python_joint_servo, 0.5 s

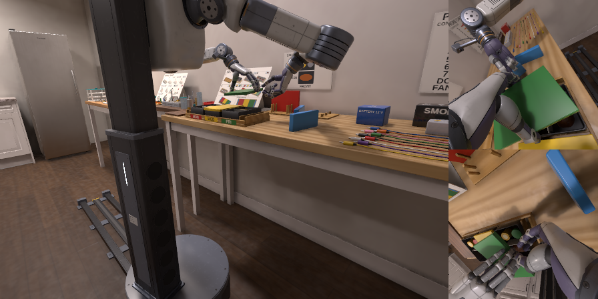R joints 32 60 -37 105 103 -77 100, 454 -192 1018, -23 95 -21, 20 -16 -97, 12, tips 16 36 123, 23 62 125, 6 63 124, -10 40 66, -21 39 59. L joints 67 22 -80 104 79 -56 -11, 430 -95 1004, -4 -8 -100, -4 100 -8, 96, tips 14 18 120, 21 -114 120, 4 -113 121, -12 -113 119, -28 -103 103. Torso joints 782. Base. Camera -541 -670 1069, 77 56 -30, 58 -82 -4
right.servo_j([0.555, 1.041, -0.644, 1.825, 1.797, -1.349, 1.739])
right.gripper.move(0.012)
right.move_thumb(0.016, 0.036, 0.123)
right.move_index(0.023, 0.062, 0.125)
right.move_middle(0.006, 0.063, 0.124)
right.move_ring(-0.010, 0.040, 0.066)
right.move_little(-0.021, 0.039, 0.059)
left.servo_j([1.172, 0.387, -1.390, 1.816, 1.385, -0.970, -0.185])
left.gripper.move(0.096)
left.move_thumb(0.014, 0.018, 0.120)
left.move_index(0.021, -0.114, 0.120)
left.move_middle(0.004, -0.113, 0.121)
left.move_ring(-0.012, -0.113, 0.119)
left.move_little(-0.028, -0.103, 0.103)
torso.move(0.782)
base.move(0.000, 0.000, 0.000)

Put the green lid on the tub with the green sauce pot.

right.servo_j([0.946, 0.785, -0.826, 1.550, 1.352, -1.552, 1.369])
right.gripper.move(0.022)
right.move_thumb(0.015, 0.029, 0.124)
right.move_index(0.024, 0.066, 0.126)
right.move_middle(0.006, 0.065, 0.125)
left.servo_j([1.119, 0.338, -1.429, 1.689, 1.532, -1.027, -0.505])
left.move_thumb(0.013, 0.012, 0.121)
left.move_index(0.021, -0.106, 0.123)
left.move_middle(0.005, -0.108, 0.123)
left.move_ring(-0.013, -0.110, 0.119)
left.move_little(-0.028, -0.105, 0.101)
